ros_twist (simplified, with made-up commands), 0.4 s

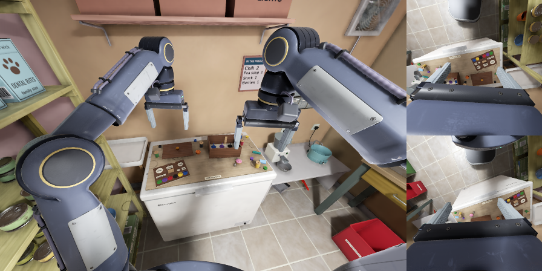R 358 -119 513, 0 0 -100, 0 100 0, 110. L 460 167 499, 0 0 -100, 0 100 0, 110. Base. Head 5 37. Camera 59 8 760, 80 7 -60, 9 -100 0

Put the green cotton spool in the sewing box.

right_twist: {linear: {x: -0.003, y: 0.002, z: 0.001}, angular: {x: 0.00, y: 0.00, z: 0.00}}
right_gripper: {position: 0.110}
left_twist: {linear: {x: -0.003, y: 0.002, z: 0.001}, angular: {x: 0.00, y: 0.00, z: 0.00}}
left_gripper: {position: 0.110}
cmd_vel: {linear: {x: 0.114, y: -0.070}, angular: {z: 0.126}}
head: {pan: 0.00, tilt: 0.00}
